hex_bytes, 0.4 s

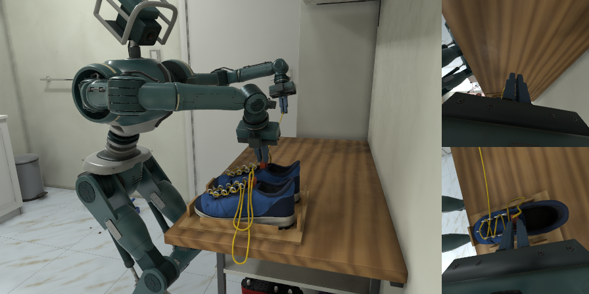R 114 296 943, 18 88 44, 92 0 -39, 8. L 272 252 1483, 1 89 -46, 90 -22 -38, 4. Base. Camera 435, -1 27 96, 100 3 0

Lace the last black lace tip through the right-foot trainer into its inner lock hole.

800800800800800800EB88608067C1800800800FEE800800800
